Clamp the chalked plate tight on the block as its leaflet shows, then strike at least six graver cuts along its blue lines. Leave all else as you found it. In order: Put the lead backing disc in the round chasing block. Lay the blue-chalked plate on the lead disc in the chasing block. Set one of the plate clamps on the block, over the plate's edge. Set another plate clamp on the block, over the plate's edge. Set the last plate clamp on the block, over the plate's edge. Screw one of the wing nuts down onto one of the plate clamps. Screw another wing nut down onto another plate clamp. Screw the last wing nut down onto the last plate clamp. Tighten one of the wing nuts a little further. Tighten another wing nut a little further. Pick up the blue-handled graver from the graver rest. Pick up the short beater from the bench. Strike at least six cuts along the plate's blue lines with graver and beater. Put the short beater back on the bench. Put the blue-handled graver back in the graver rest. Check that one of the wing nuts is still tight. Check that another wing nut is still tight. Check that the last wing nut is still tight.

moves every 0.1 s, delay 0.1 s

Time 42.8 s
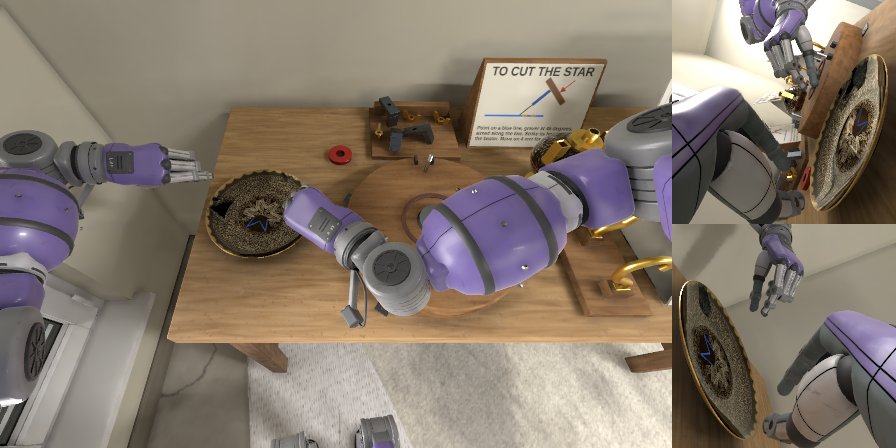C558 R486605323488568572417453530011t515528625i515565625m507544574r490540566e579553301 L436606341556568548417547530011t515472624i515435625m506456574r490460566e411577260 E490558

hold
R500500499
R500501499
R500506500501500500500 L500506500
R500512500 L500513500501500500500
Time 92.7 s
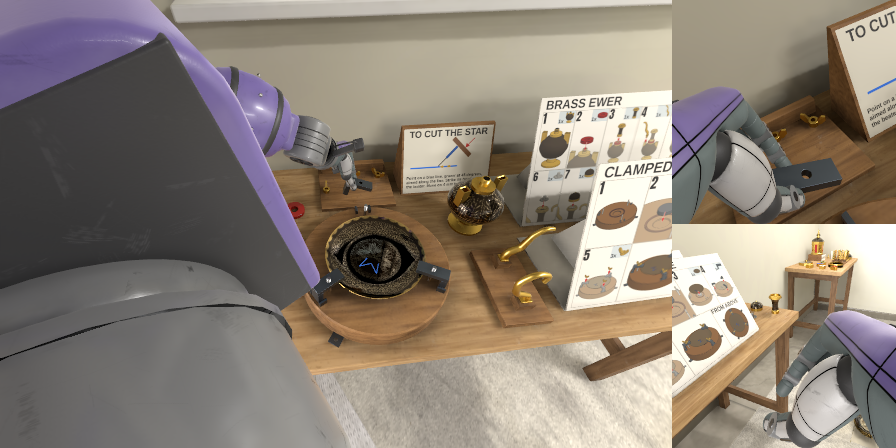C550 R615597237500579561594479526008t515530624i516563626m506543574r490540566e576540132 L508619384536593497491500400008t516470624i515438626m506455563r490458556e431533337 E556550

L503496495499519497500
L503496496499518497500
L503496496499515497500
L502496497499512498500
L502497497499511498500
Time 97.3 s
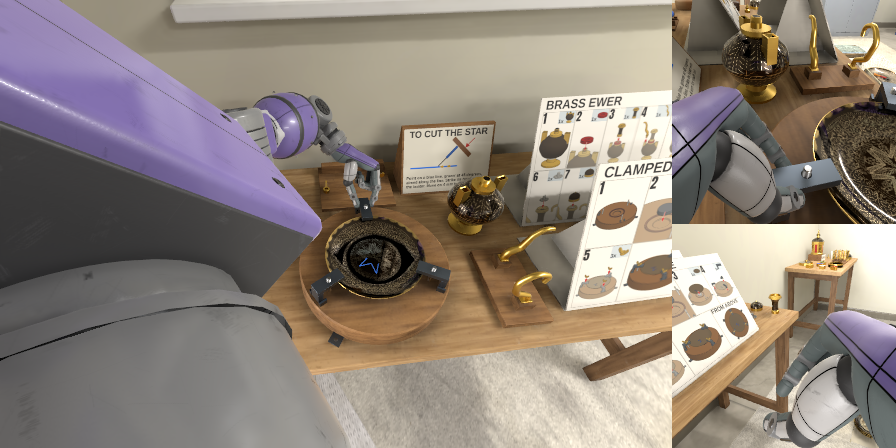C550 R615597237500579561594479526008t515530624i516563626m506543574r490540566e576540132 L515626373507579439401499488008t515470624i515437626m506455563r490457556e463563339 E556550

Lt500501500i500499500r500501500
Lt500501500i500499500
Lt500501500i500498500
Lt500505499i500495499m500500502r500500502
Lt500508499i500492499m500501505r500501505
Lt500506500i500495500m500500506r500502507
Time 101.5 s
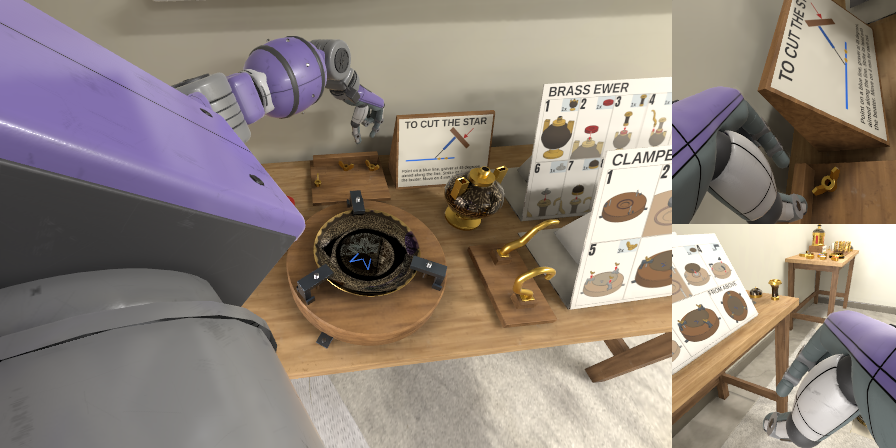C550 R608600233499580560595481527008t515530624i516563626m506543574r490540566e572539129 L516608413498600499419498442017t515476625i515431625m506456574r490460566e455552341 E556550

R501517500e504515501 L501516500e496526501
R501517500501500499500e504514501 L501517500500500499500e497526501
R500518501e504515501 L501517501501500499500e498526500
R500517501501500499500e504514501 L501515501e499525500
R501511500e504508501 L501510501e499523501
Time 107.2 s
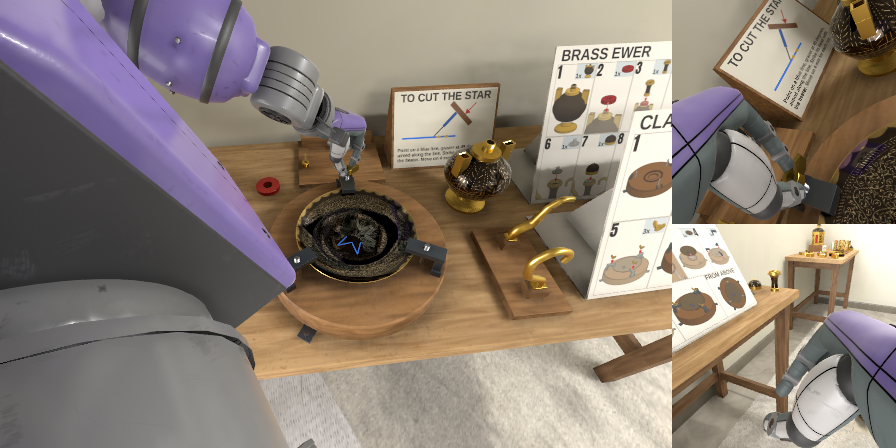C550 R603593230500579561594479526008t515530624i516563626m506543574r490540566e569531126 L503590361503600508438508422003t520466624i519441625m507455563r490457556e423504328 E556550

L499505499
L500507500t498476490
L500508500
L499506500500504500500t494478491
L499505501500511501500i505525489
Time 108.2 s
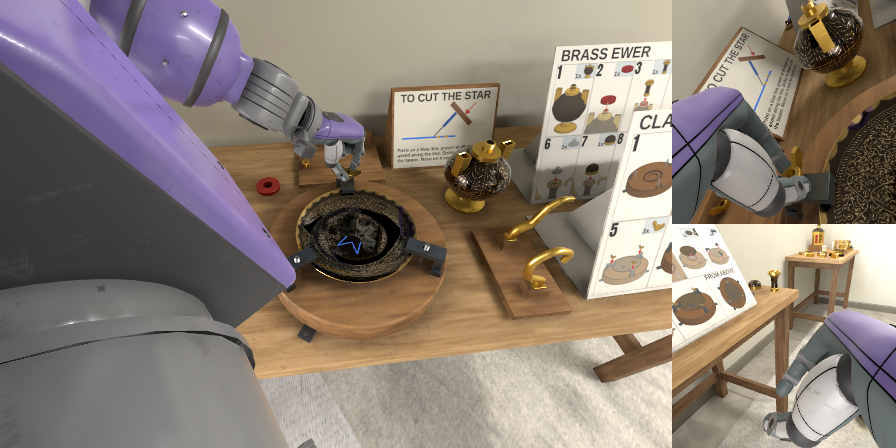C550 R603593230500579561594479526008t515530624i516563626m506543574r490540566e569531126 L503592361509599510418513445002t523464624i515440625m507455563r490457556e422502326 E556550

L500501502500519500500
L500501502500519500500t493479492i504524490
L500501502500519500500
L500502502500519500500t493480492i503523490
L501502502500519500500t499480492i498522490
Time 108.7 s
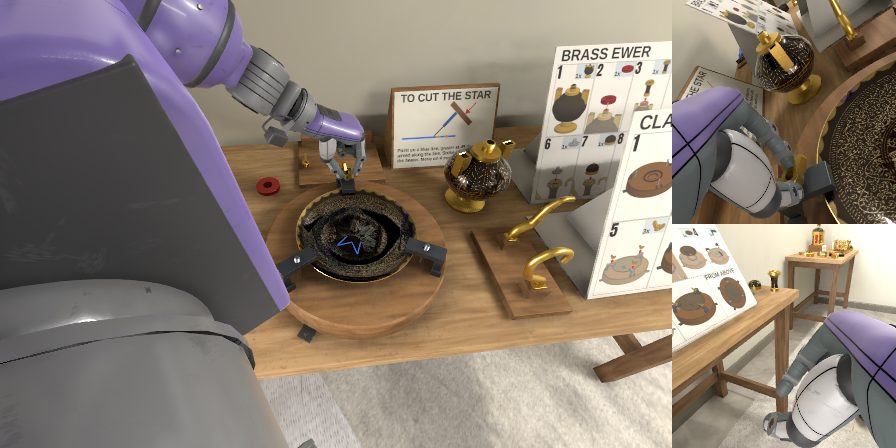C550 R603593230500579561594479526008t515530624i516563626m506543574r490540566e569531126 L503593362512599506404513477002t514464624i523440626m507455563r490457556e428496328 E556550

L500501503501519500500t505482493i498521491
L500501503501518500500t506481493
L500501503500518500500t507480493
L500501504500518500500t507479492
L501501504500519500500
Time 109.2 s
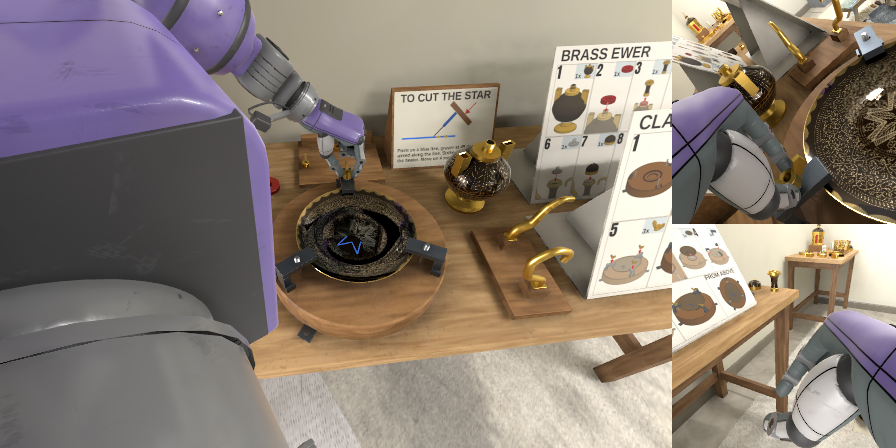C550 R603593230500579561594479526008t515530624i516563626m506543574r490540566e569531126 L503593362514599502401513511003t514465624i517440626m507455563r490457556e435496332 E556550

L501501503500519500500
L500501502500515500500
L500501502
Lt501479492i503523490
hold
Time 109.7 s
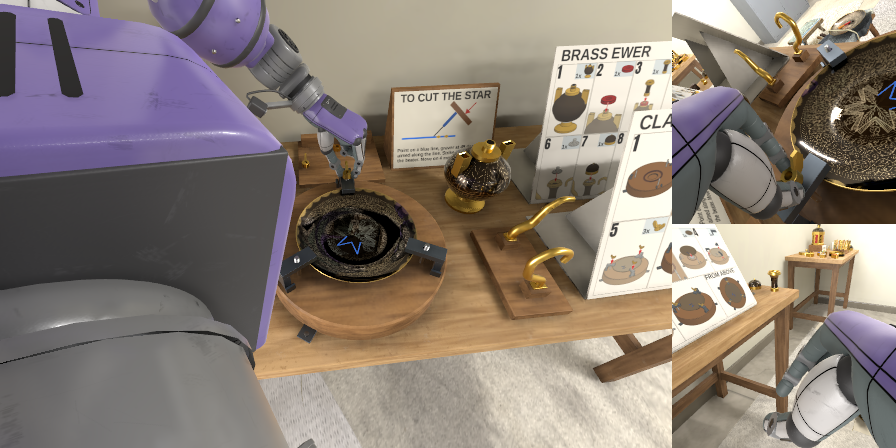C550 R603593230500579561594479526008t515530624i516563626m506543574r490540566e569531126 L503593362513599498407513534003t517465624i516440626m507455563r490457556e439499335 E556550

Li503524490
Lt500488496i501514495
L500500501t500499500i498501500
L499499501501501501500t501501500i499499500
L499496501501500503500t501502500i499499500
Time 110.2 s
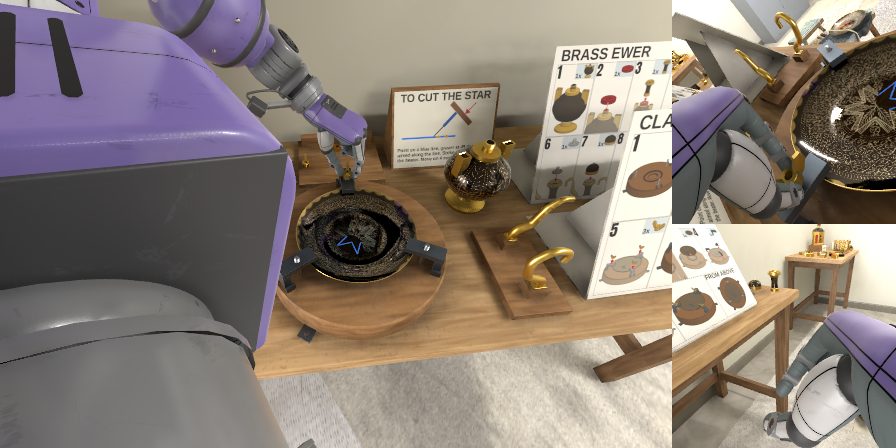C550 R603593230500579561594479526008t515530624i516563626m506543574r490540566e569531126 L503593362513599498407513534005t516466624i517438626m507455563r490457556e439499335 E556550

L499494501501500505500t501502500i499499499
L498493500501500507500t500503500i499499499
L496495498501500507500t499508500i499495499m500501504r500501503
L492497493501500506500t499513500i499489499m500502507r500501505
L488498491500500504500t499512500m500502507r500501505
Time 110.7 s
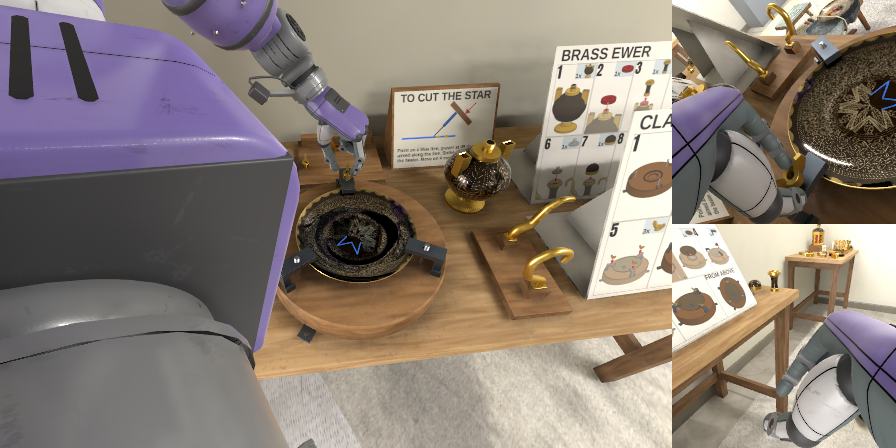C550 R603593230500579561594479526008t515530624i516563626m506543574r490540566e569531126 L501590361503600500406502535013t517472624i516432626m507456565r490458557e444492333 E556550

L486499494t499507500i499495500m500500506r500501506
L485500499m500499504r500501505
L485501504i500504500r500501504
L487501509m500500502
L492501513i501507499
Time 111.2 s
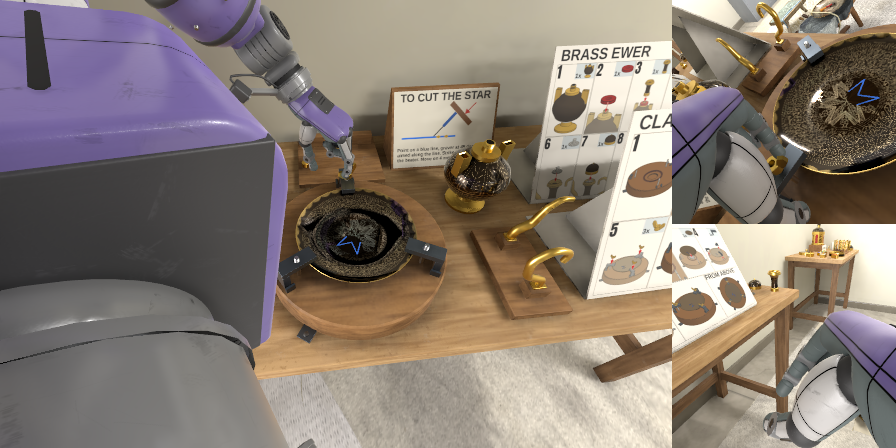C550 R603593230500579561594479526008t515530624i516563626m506543574r490540566e569531126 L494590360501600500406500535029t516482624i514420626m507456573r490460565e441490331 E556550

L496501516i501508499
L502500517
L509500515i500505500
L513500511i499502500
L515500505i499499500
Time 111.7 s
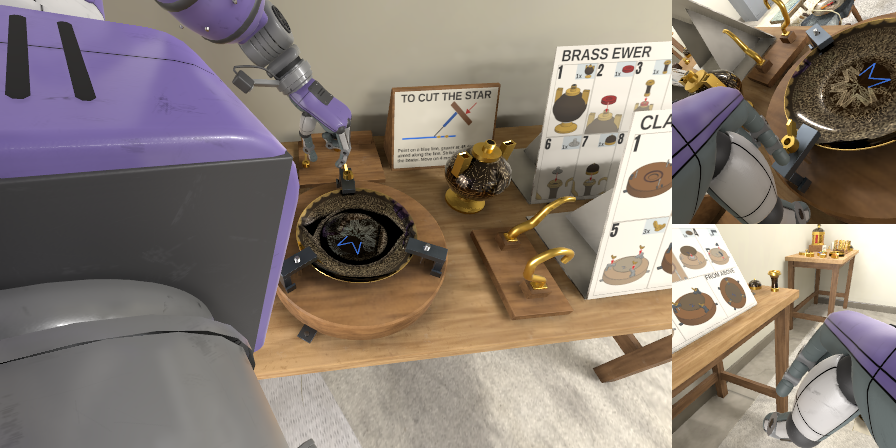C550 R603593230500579561594479526008t515530624i516563626m506543574r490540566e569531126 L495590368500600500406500535023t515482624i516430625m507457574r490460566e443493333 E556550

L516500499i499496500
L515500494i499495501
R500500500 L511501489i498493501
L507501485i498492501
L501500484i499492501
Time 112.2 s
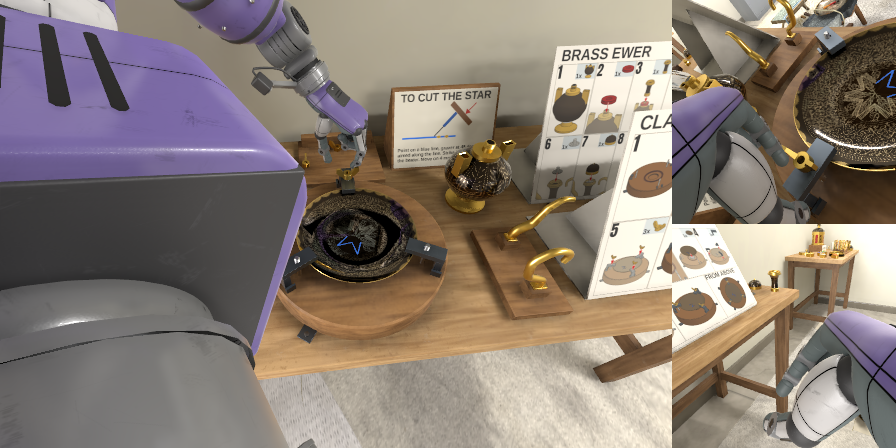C550 R603593230500579561594479526008t515530624i516563626m506543574r490540566e569531126 L501590365500600500406500535024t515481624i515429625m507456574r490460566e447493334 E556550

L495500485
L490500487i501497500
L486500492i501500500
L484500498
L485501503i502504500
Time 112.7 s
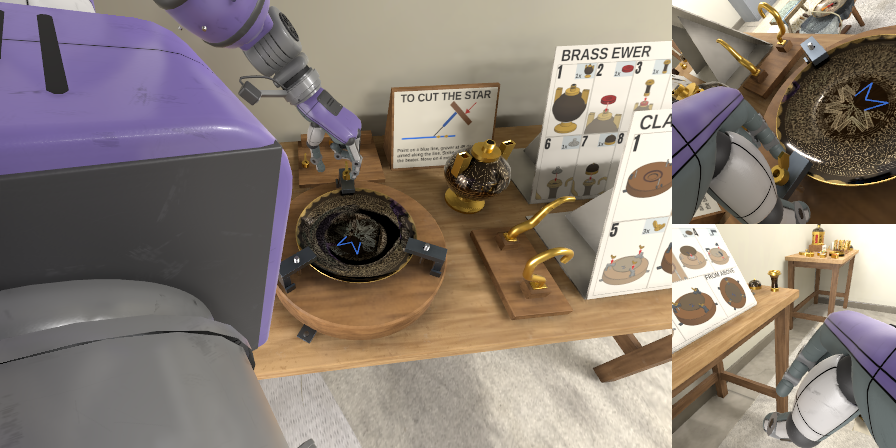C550 R603593230500579561594479526008t515530624i516563626m506543574r490540566e569531126 L497590359501600500406500534028t515481624i514420626m507456574r490460566e443490332 E556550

L487501509i502506500
L491500513
L495500516i501508499
L501501517i500509499
L507501516i499508499
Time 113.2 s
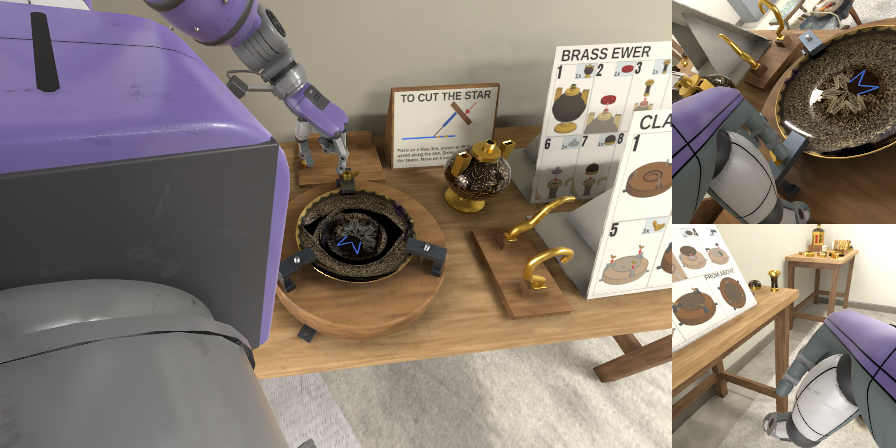C550 R603593230500579561594479526008t515530624i516563626m506543574r490540566e569531126 L492590364500600500406500535027t515482624i517424625m507456574r490460566e441492332 E556550

L512500512
L515500507i498500500
L516500501i498497500
L515500495i499495500
L512500492i499494501
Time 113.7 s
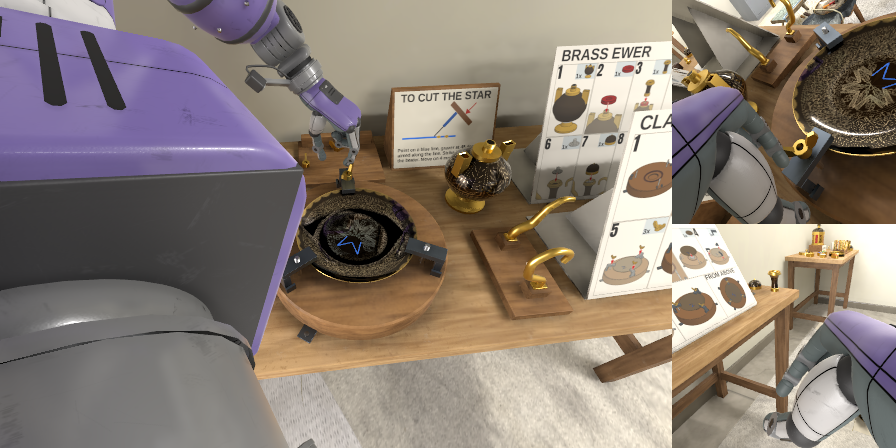C550 R603593230500579561594479526008t515530624i516563626m506543574r490540566e569531126 L499590368500600500406500535022t515481624i515431624m507456574r490460566e445494335 E556550

Li499493501
Li499492501
hold
Li500494500
L501501498
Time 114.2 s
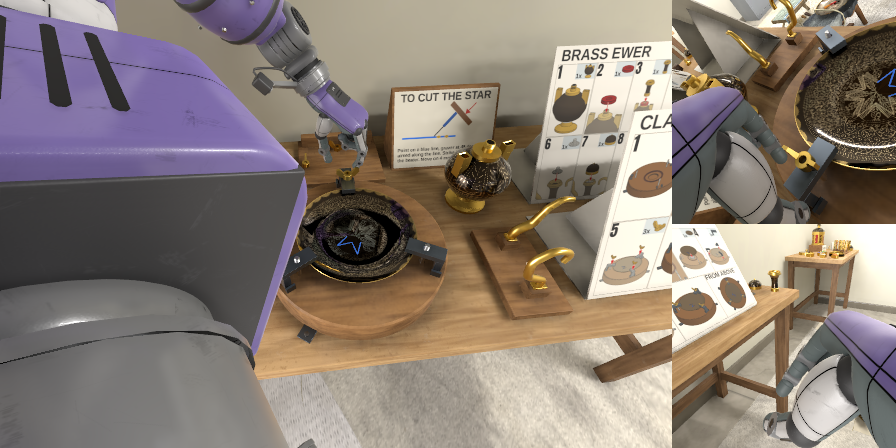C550 R603593230500579561594479526008t515530624i516563626m506543574r490540566e569531126 L501590366500600500406500535025t515481624i514425625m507456574r490460566e446493335 E556550

L502501492
L501500487i500496501
L497500485i500497501
L493500486
L488500490i501501500
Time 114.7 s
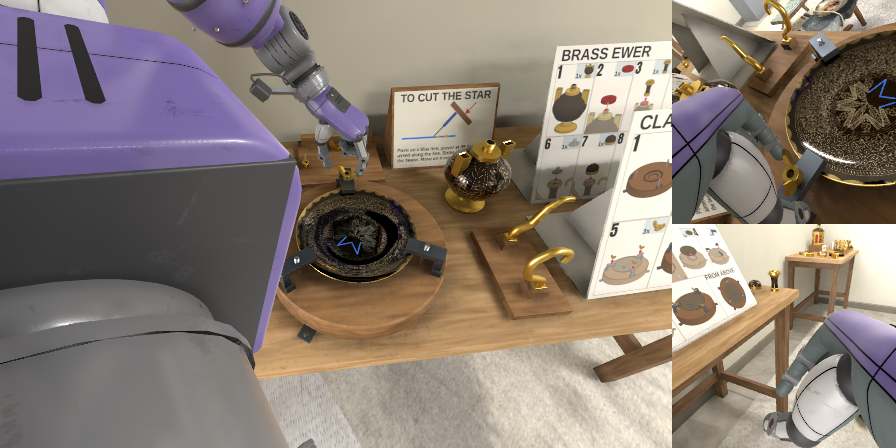C550 R603593230500579561594479526008t515530624i516563626m506543574r490540566e569531126 L501590361500600500406500534028t515481624i514421626m507456574r490460566e445492333 E556550

L485500495i501502500
L484500501i502504500
L485500506i502506500
L489500512
L493500515i500508499
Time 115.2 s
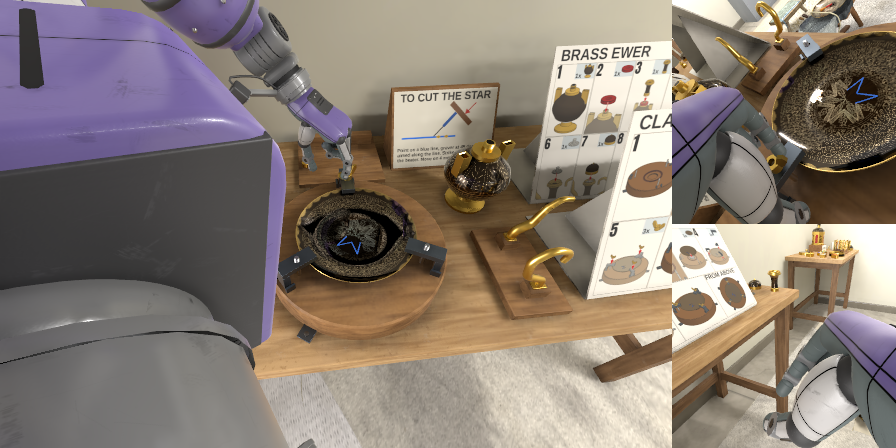C550 R603593230500579561594479526008t515530624i516563626m506543574r490540566e569531126 L493590361501600500406501535029t515482624i516419626m507456574r490460566e441491331 E556550

L499501516i500509499
L505501516i499508499
L510500514
L514500510
L516500503i499498500
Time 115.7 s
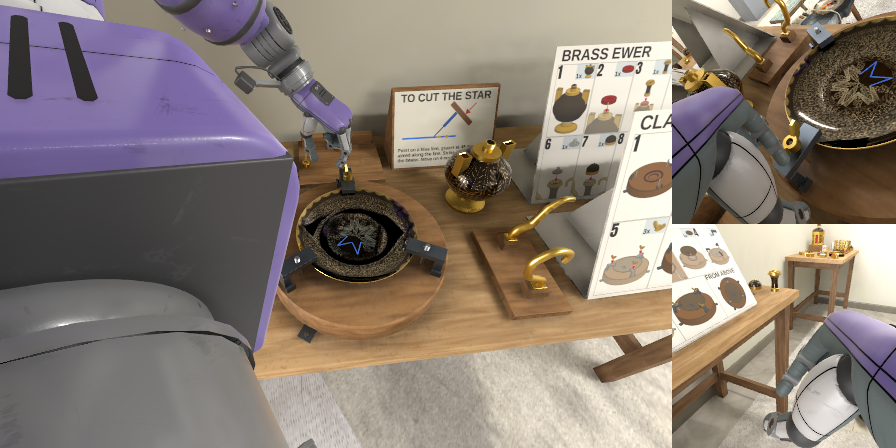C550 R603593230500579561594479526008t515530624i516563626m506543574r490540566e569531126 L495590368500600500406500535023t515482624i516430625m507456574r490460566e443494334 E556550

L515500497i499496500
L513500492i498495500
L510501487i498493501
L505501484i499492501
L499500484i499492501
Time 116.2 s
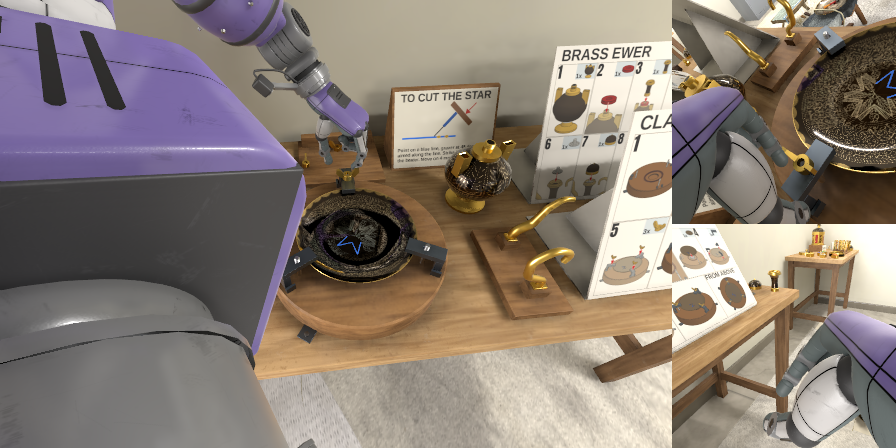C550 R603593230500579561594479526008t515530624i516563626m506543574r490540566e569531126 L502590364500600500406500535024t515481624i514428625m507456574r490460566e446493334 E556550

L493500486
L488500489i501496500
L485500494i501499500
L484500499i502502500
L486501505i502504500
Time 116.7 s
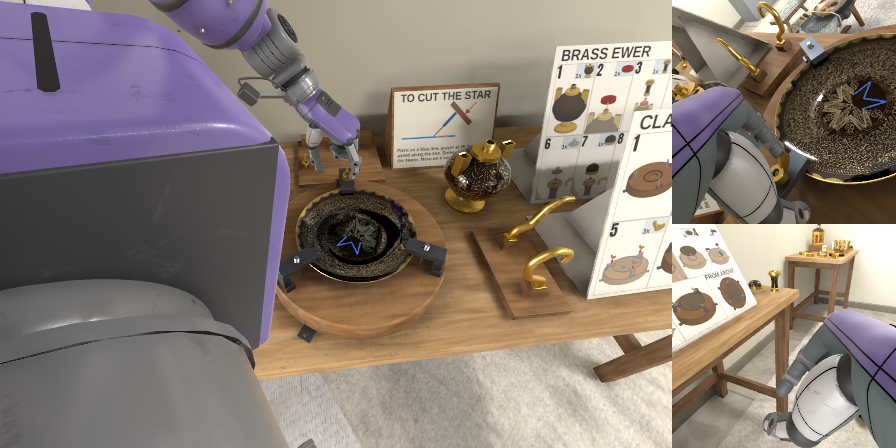C550 R603593230500579561594479526008t515530624i516563626m506543574r490540566e569531126 L497590359501600500406500534029t515481624i514418625m507456574r490460566e442491332 E556550

L488501511i502506500
L492501514i501507500
L497501517i500509500
L503500517i500510500
L509500515
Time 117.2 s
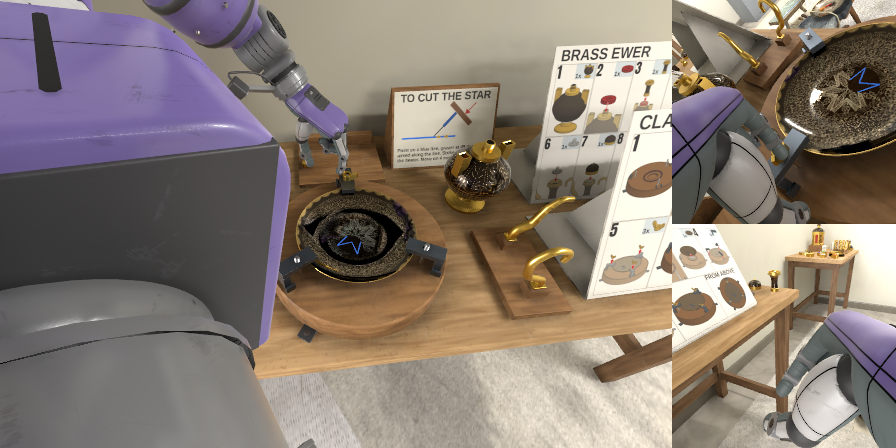C550 R603593230500579561594479526008t515530624i516563626m506543574r490540566e569531126 L493591365500600500406500535026t515482624i516424626m507456574r490460566e441493333 E556550

L514500510i499503499
L516500504i498499499
L516500498i498497500
L514500494i498494501
L510500489i498493501
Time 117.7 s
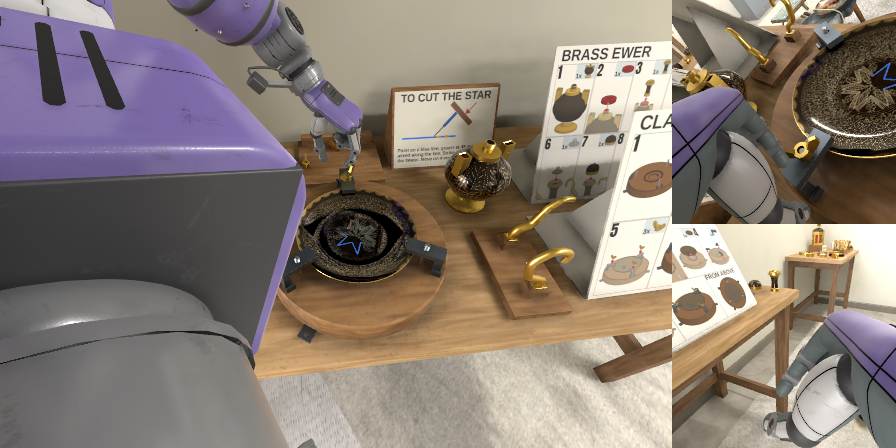C550 R603593230500579561594479526008t515530624i516563626m506543574r490540566e569531126 L500591367500600500406500535022t515481624i515432624m507456574r490460566e445495335 E556550

L506501486i499492501
L503500491i499492501
L501500496i500493500
Li500496500
Li501497500
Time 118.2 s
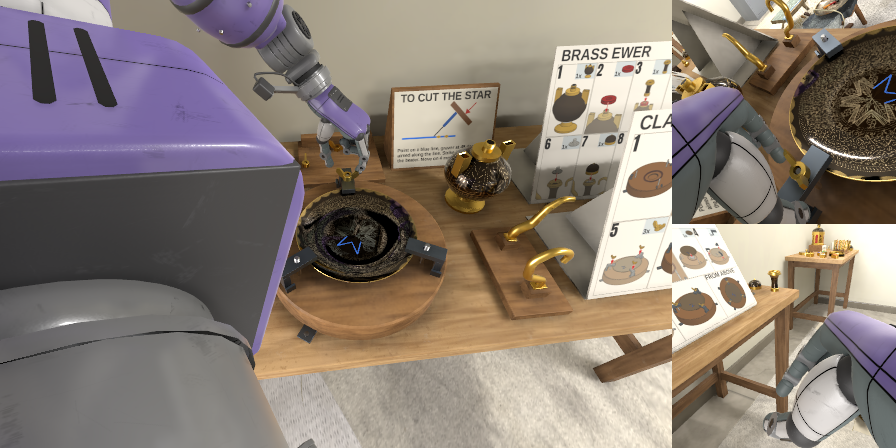C550 R603593230500579561594479526008t515530624i516563626m506543574r490540566e569531126 L502591363500600500406500534026t515481624i514424625m507456574r490460566e445493334 E556550

hold
hold
hold
L500499500
L500491501t500496500i501505500
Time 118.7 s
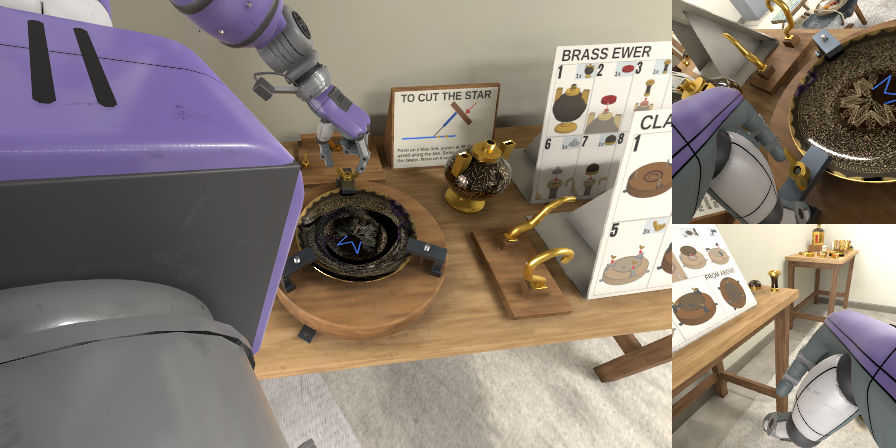C550 R603593230500579561594479526008t515530624i516563626m506543574r490540566e569531126 L502591363500600500406500534027t515481624i514423625m507456574r490460566e445493334 E556550

L500482504500499500500
L499478510500495500500t499496500i500505500
L499480518500490500500t500497500i500505500
L498493529500487500500t500492499i501509499m500500499r500500499
L498504539501484500500t500500501i500502500m499500500r500500501
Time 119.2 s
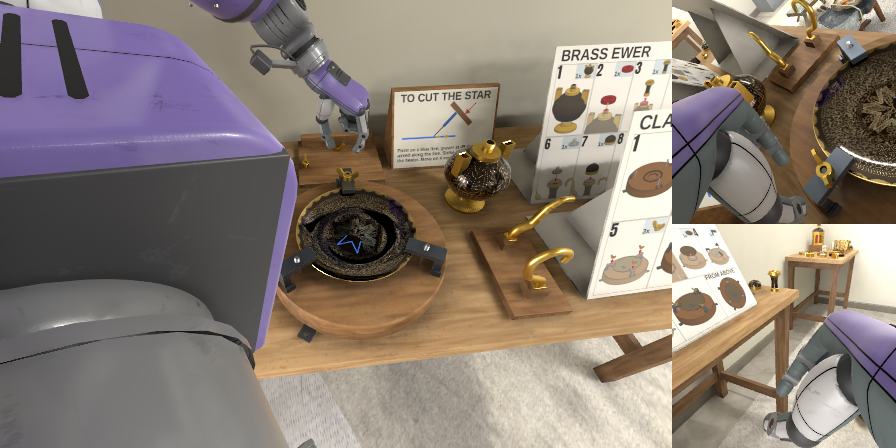C550 R603593230500579561594479526008t515530624i516563626m506543574r490540566e569531126 L502582369500600500403500525018t515476624i515430625m507456574r490460566e446489332 E556550

L497510543500483500500t500495499i500506499r499500500
L497510544500483500500t499502500i499498500r500500501
L497508544501483500500t500501500
L497507544501482500500
L498506543500483500500
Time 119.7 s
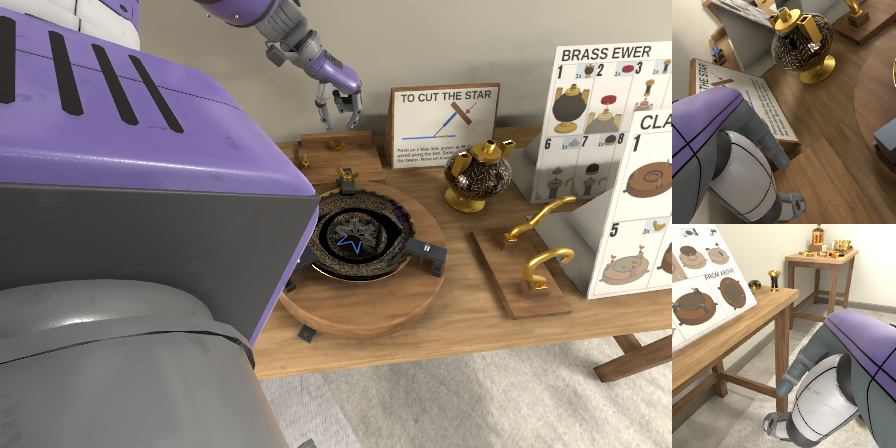C550 R603593230500579561594479526008t515530624i516563626m506543574r490540566e569531126 L500586393500600500400500493015t515474624i515432625m506456574r490460566e450497337 E556550

L498506543501483500500
L498513534501484500500
L499520524501486500500
L499523513501492500500
L499521504
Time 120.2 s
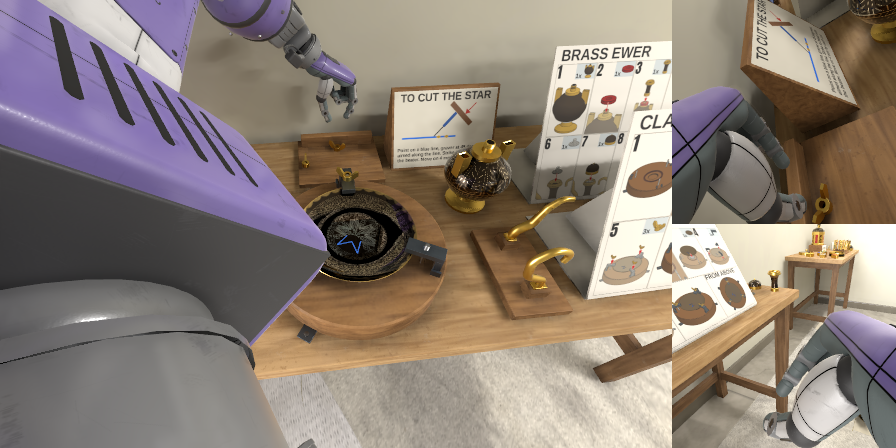C550 R603593230500579561594479526008t515530624i516563626m506543574r490540566e569531126 L499593410500600500406500466016t515475624i515432625m506456574r490460566e458509343 E556550

L500514500
L500505500
L500500500500500500500
hold
L500501499
L500507499
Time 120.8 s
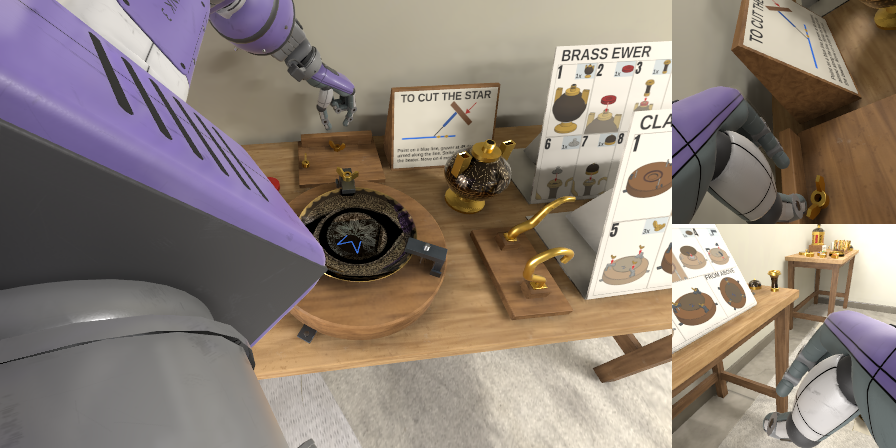C550 R603593230500579561594479526008t515530624i516563626m506543574r490540566e569531126 L499598411500600501406500465016t515475624i515432625m506456574r490460566e459513344 E556550

L500514500500499500500
L500519500
L500521500499499500500
L499521501
L500520500
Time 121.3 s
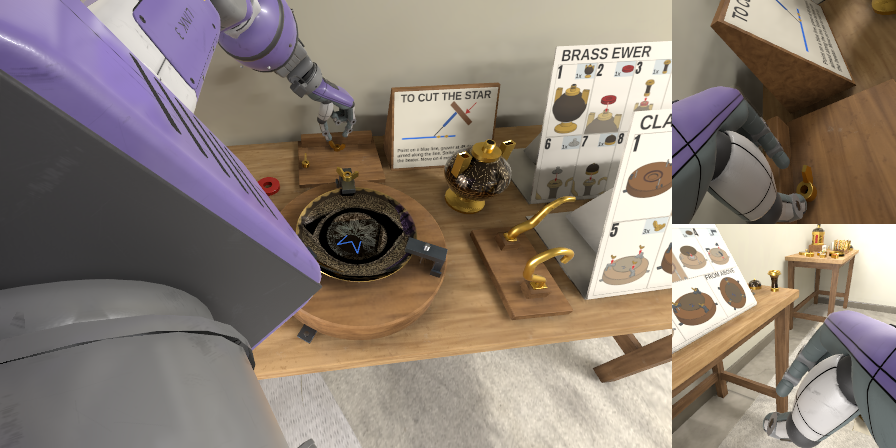C550 R603593230500579561594479526008t515530624i516563626m506543574r490540566e569531126 L499606411500600500407499464016t515475624i515432625m506456574r490460566e460518344 E556550

L500516500
L500511500
L500506500
hold
hold
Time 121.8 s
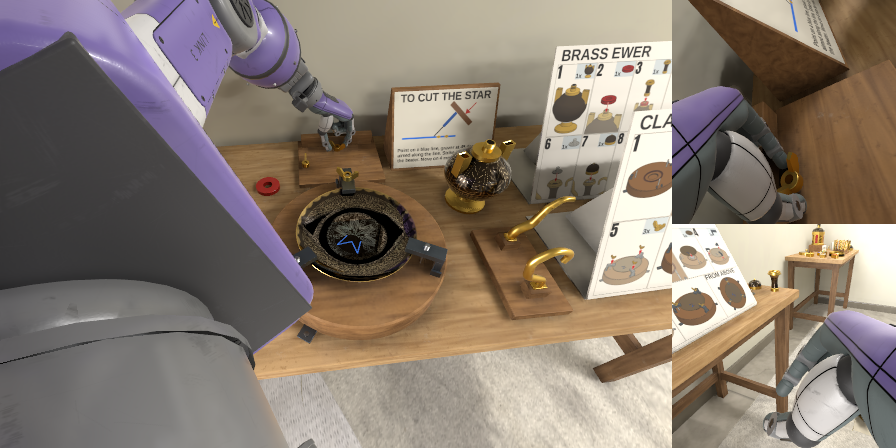C550 R603593230500579561594479526008t515530624i516563626m506543574r490540566e569531126 L499613411500600500407500464016t515475624i515432625m506456574r490460566e462525345 E556550

Lt500497500i500501500
Lt500492500i500507500
Lt500494500
Lt501490498i501509498m500500499r500500499
Lt500499500i500501500m501500500r500500499
Lt500491498i501509498m500500499
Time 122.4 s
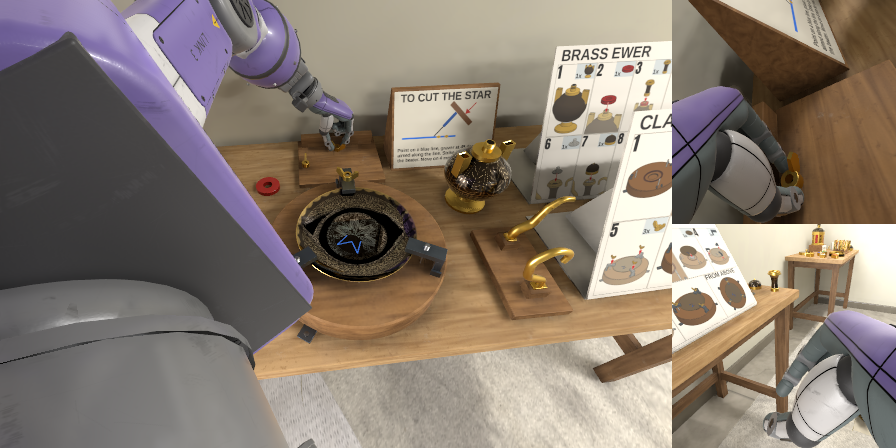C550 R603593230500579561594479526008t515530624i516563626m506543574r490540566e569531126 L499613411500600500407500464005t515468624i516438625m506457574r490460566e462525345 E556550

Lt502478492i504522492m500500497r500500497
Lt502477491i504523490
L500499500t502484494i502515494m500500497r500500497
L500492500m500500497r500500497
L501484499m500500497
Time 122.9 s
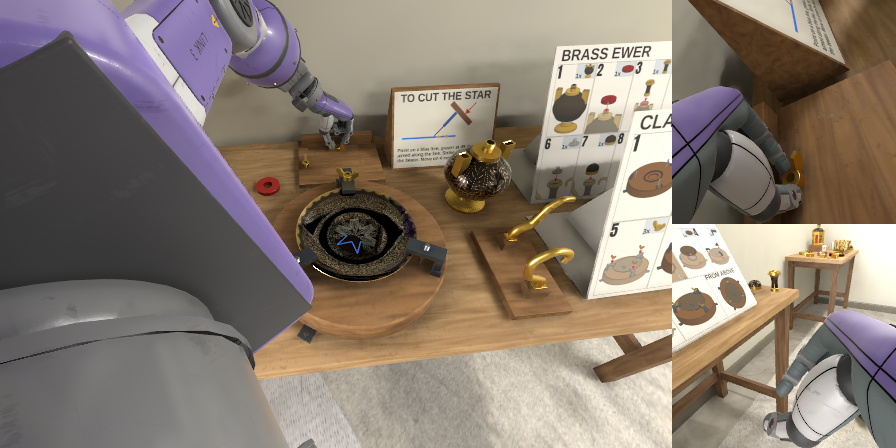C550 R603593230500579561594479526008t515530624i516563626m506543574r490540566e569531126 L499612411500600500407500464003t515466624i516440625m506456570r490460562e462525345 E556550

L506478493m500500497r500500497
L511477484500501500500
L518483471500503500500t503483494i503517493m500500497r500499497
L522489461500505500500t503479492i504521491m500500497
L523491455500505500500t504475490i505524489m500500497
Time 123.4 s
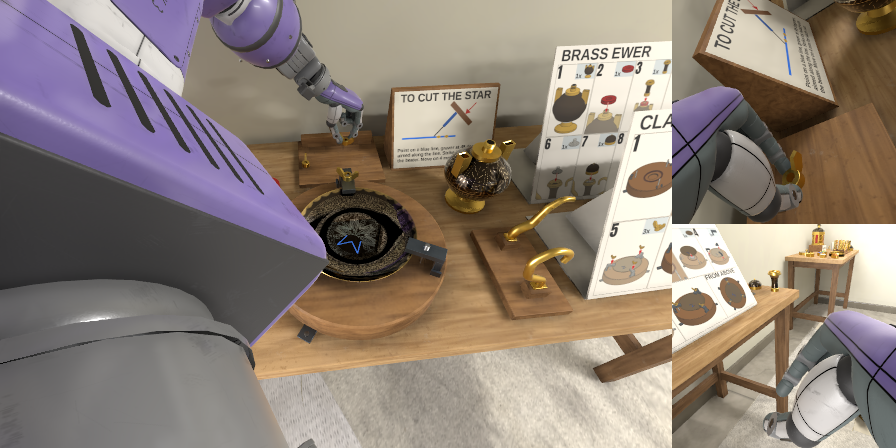C550 R603593230500579561594479526008t515530624i516563626m506543574r490540566e569531126 L505603402500600500406500466003t515466623i516440625m506456566r490459558e458512343 E556550

L522490453499505500500t504472487i505527487m500499498r500499499
L520490453499505500500t504468484i506530484m500499498
L519489453499505500500t505466482i507533481r500499499
L519487452499505500500t505467483r499499499
L518486453500506500500
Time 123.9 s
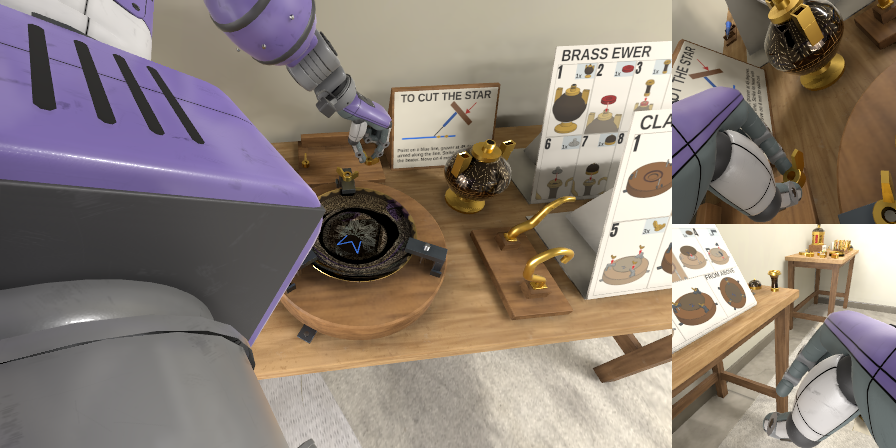C550 R603593230500579561594479526008t515530624i516563626m506543574r490540566e569531126 L516597376500600500403500475002t516464623i516440624m506455563r490458556e455497338 E556550

L517486452500506500500i507533482
L516485452499505500500t504469484i507532482
L516484453499505500500
L516484452499505500500t504470485i507531483
L515485453499504500500
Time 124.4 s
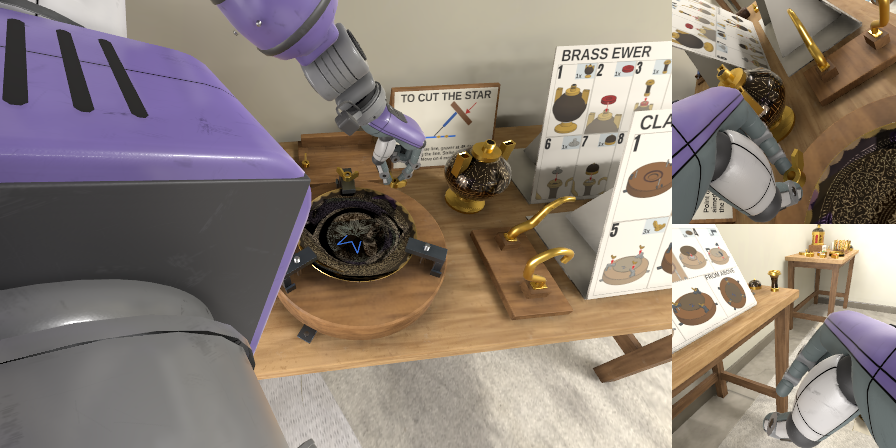C550 R603593230500579561594479526008t515530624i516563626m506543574r490540566e569531126 L525589350500600500401500485002t516465623i516440624m506455563r489457556e455486332 E556550

L515485453
L515485452500501500500
L514488453
L511500462
L507512474
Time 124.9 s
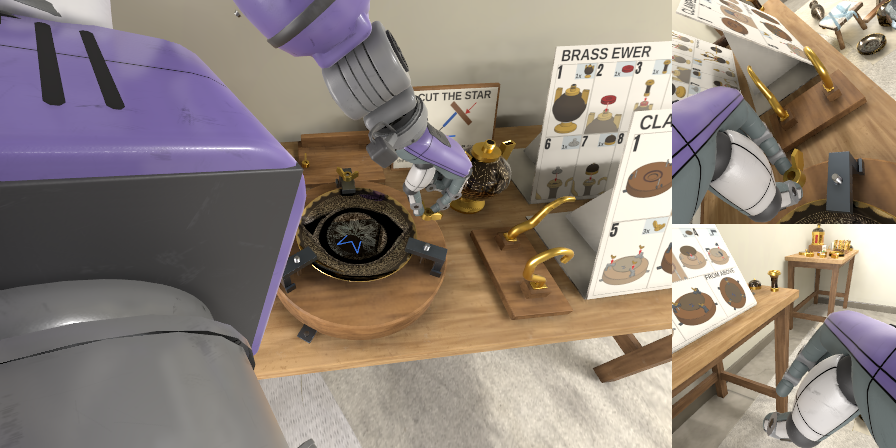C550 R603593230500579561594479526008t515530624i516563626m506543574r490540566e569531126 L533582325500600501401500488002t516465623i516440624m506455563r489457556e460477327 E556550

L504518486t503471486i506531484
L502518496t503477491i505524489
L500512500t501485495i503517494m500499499r500499499
Lt501489496i502513495
L500500500
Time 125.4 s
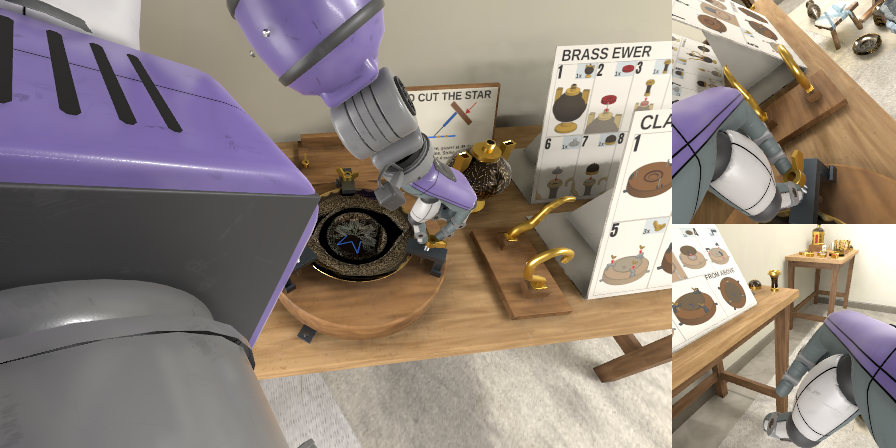C550 R603593230500579561594479526008t515530624i516563626m506543574r490540566e569531126 L534589320500600500401500488003t516466623i516440625m506454562r489457555e463485333 E556550

Lt501488496m500501500r500500501
Lt501486496i502514495m500501501
L499501502500500496500t501485495
L499503503500500492500
L499505503499500493500
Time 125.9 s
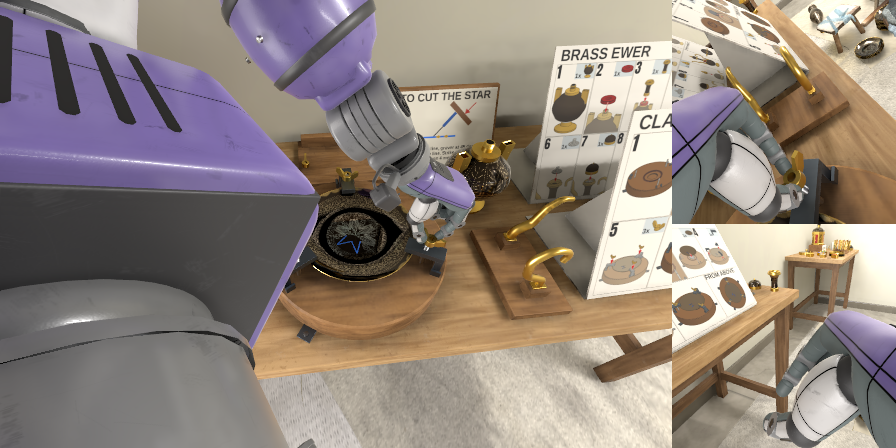C550 R603593230500579561594479526008t515530624i516563626m506543574r490540566e569531126 L534589321504600500401504488004t515466624i516440624m506455562r489456556e460487334 E556550

L499507501t502485495i503515495
L500508500500500500500e503506503
L501507500501501500500
L501505500500508500500t503483494i502516493
L501503500500515500500t503478492i502519492
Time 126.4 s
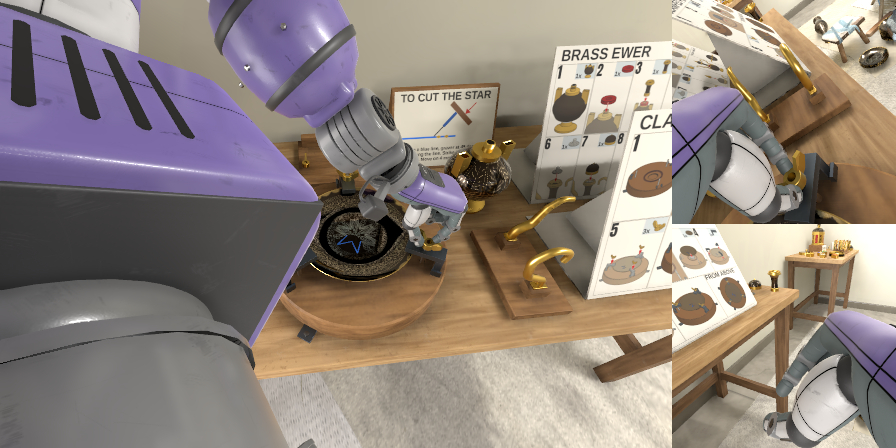C550 R603593230500579561594479526008t515530624i516563626m506543574r490540566e569531126 L534592321508600500401508490003t515467623i517441625m506455563r489456556e456494337 E556550

L501503500500518500500t504475489i504523489
L501502500500519500500t504471487i505526487
L501502500500519501500t504468485i506529485
L501502500500519501500t505465483i507532482
L501502499500519500500
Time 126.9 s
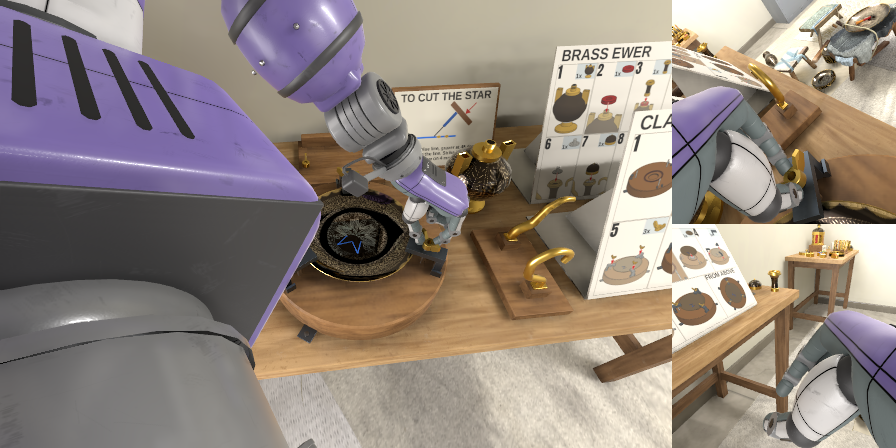C550 R603593230500579561594479526008t515530624i516563626m506543574r490540566e569531126 L535592321507600498403508523002t516466623i516442624m506455563r489456556e458492336 E556550

L501502499499519500500t504466483
L501502499499519500500t504467484i507531483
L501502499500519500500t504468485i506530484
L501502499500519500500
L501502499500519500500t503469485i506529484
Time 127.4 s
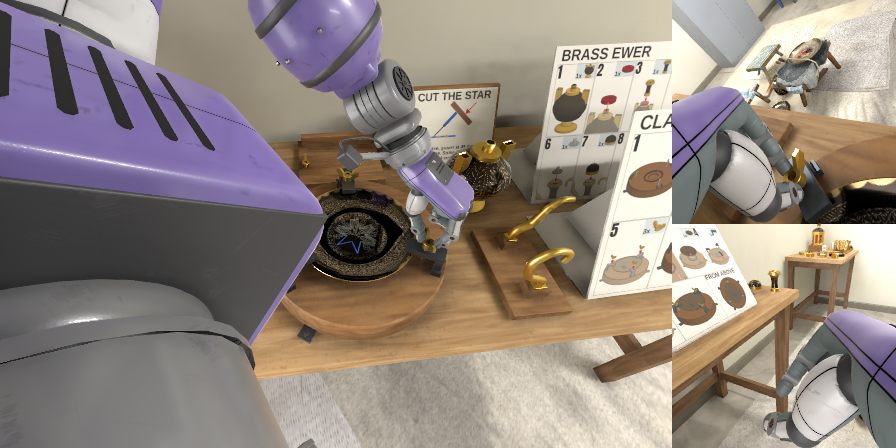C550 R603593230500579561594479526008t515530624i516563626m506543574r490540566e569531126 L535592321506600495417508555002t516466623i516442624m506455563r489456556e462493337 E556550

L501502499500519500500
L501502499499519500500
L501502499499519500500
L501502499500519500500
L501502498500519500500
